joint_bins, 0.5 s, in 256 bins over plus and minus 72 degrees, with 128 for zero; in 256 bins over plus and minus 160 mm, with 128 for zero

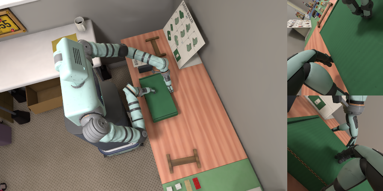R joints 38 17 -73 110 36 -118 122, 355 23 920, 12 0 -99, 99 3 12, 81, tips 13 -8 104, 18 87 105, 3 85 105. L joints 46 23 -45 69 88 -66 -40, 524 47 903, 21 1 -98, -6 100 0, 81, tips 13 11 103, 18 -90 104, 3 -90 105. Torso joints 367. Base. Camera 237 -520 2202, 6 39 -92, 96 -28 -5

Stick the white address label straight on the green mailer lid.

127 136 139 148 142 114 123 232 128 134 129 128 121 129 128 126 127 131 138 132 139 135 121 136 146 128 111 129 128 147 129 128 145 128 128 128 128 128
